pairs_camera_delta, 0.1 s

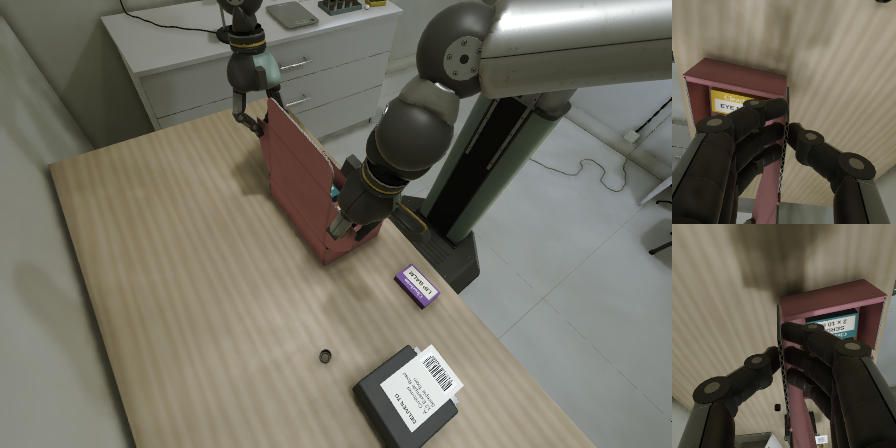R -148 -194 652, 0 70 71, 89 -33 32, 0, tips 0 -8 144, 23 6 146, 0 6 146, -23 7 146. L 20 4 530, -25 42 87, -71 53 -46, 0, tips 0 8 144, 23 -6 146, 0 -6 146, -23 -6 146. Base. Camera 625, 10 -56 -82

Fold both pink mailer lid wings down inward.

R: position x=+6 y=-1 z=+1 rotation rx=-1.0 ry=+4.9 rz=+7.5 thumb thumb_x=+0 thumb_y=+27 thumb_z=-18 index index_x=+0 index_y=-15 index_z=-8 middle middle_x=+0 middle_y=-15 middle_z=-8 ring ring_x=+0 ring_y=-14 ring_z=-7 | L: position x=+3 y=-4 z=+3 rotation rx=+1.2 ry=-5.2 rz=-7.5 thumb thumb_x=+0 thumb_y=-27 thumb_z=-17 index index_x=+0 index_y=+14 index_z=-7 middle middle_x=+0 middle_y=+15 middle_z=-7 ring ring_x=+0 ring_y=+15 ring_z=-7 | base forward=+0 left=+0 turn_left=+0.0
